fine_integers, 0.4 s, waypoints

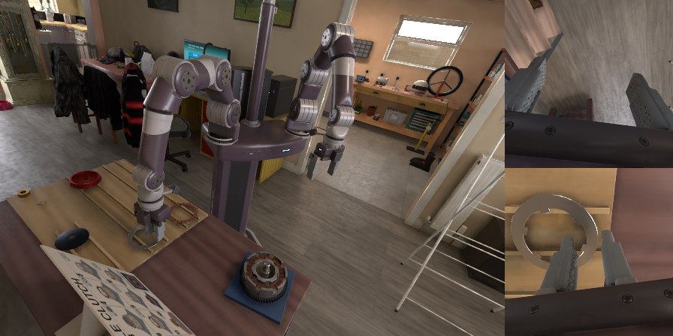R 263 -476 55, 1 1 -100, 77 64 1, 30. L 333 108 238, 0 0 -100, 0 100 0, 94. Base. Camera 841 -518 665, -73 46 -51, 45 88 15
26268,-47624,5465,13281,28385,177,3031,33306,10768,23845,-1,-31400,-27,9400,0,0,0

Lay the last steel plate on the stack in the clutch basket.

26244,-47517,2891,13285,28389,135,3031,33305,10745,23840,-1,-31396,-27,9400,-2,-1,1
